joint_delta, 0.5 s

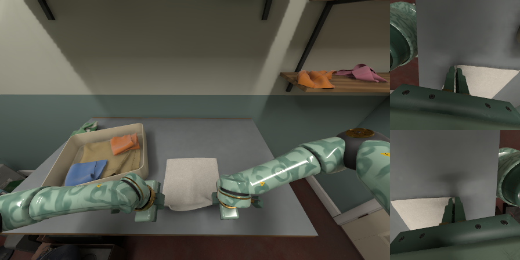R joints 89 28 -116 126 -153 89 170, 352 -100 28, 21 -1 -98, -98 -3 -21, 3. L joints 56 47 -82 133 73 -97 25, 345 129 31, 21 -18 -96, 98 4 20, 5. Torso joints 331. Base. Head 0 40. Camera 154 0 557, 77 0 -64, 0 -100 0

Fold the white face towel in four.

R526510527496552504464497 L538501515500565483500502 B500500500
